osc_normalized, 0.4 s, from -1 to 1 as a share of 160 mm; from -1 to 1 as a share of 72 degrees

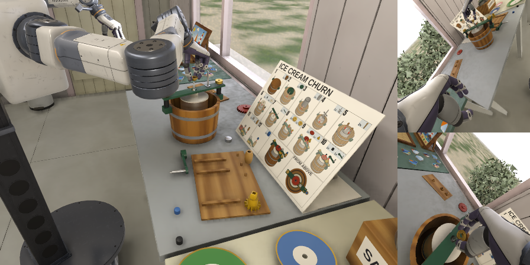R 478 -325 1003, 0 0 -100, 100 4 0, 19, tips 15 27 124, 24 61 125, 6 62 125, -10 42 57, -22 42 51. L 488 239 1012, 0 0 -100, -45 89 0, 35, tips 15 -22 125, 24 -72 126, 6 -71 125, -10 -40 66, -21 -39 60. Base. Camera -160 -980 1341, 60 60 -53, 70 -71 0

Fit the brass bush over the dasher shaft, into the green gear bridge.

[0.000, -0.007, -0.013, 0.005, 0.005, 0.000, 0.91, -0.002, 0.009, -0.003, 0.000, 0.000, 0.000, 0.000, 0.000, 0.000, -0.002, 0.008, -0.009, 0.000, 0.000, 0.000, 0.000, 0.000, 0.000, 0.000, 0.000, 0.000, 0.28, 0.000, 0.000, 0.000, 0.000, 0.000, 0.000, 0.000, 0.000, 0.000, 0.000, 0.000, 0.000, 0.000, 0.000, 0.000, 0.000, 0.000, 0.000]
